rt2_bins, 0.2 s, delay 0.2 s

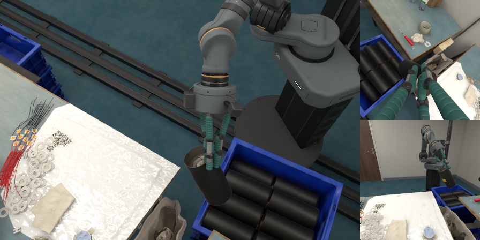R 558 287 971, 28 64 -72, 57 49 66, 11. Base. Camera 754 576 1782, -18 -46 -87, -93 37 0

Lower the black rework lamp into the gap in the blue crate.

0 93 134 113 138 145 129 255 128 128 128
